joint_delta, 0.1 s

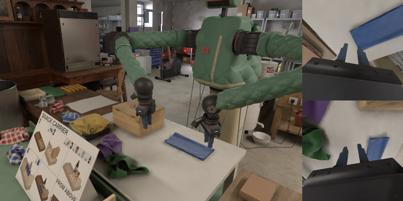R joints 90 16 -109 89 -82 74 -39, 751 86 150, -14 -2 -99, -93 -35 14, 30. L joints 96 63 -124 121 86 -65 27, 578 335 101, -15 -6 -99, -48 -87 12, 30. Torso joints 786. Camera 1326 798 616, -60 -72 -35, -77 63 2

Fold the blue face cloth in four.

R501498503479492498469500 L486511505511477521592500 T501
